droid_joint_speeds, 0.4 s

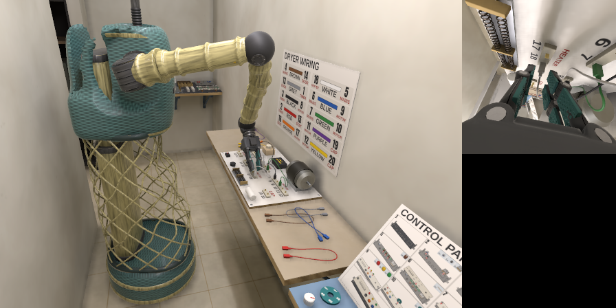R joints 108 15 34 118 77 82 -4, 603 -207 918, 18 -68 -71, 97 25 0, 26. Torso joints 796. Base. Camera 442 -1426 1589, 3 89 -45, 100 -2 3

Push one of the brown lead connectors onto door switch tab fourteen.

[0.28, 0.37, 0.26, 0.20, 0.27, -0.43, -0.30, 0.77, 0.001, 0.000, 0.000, 0.000]
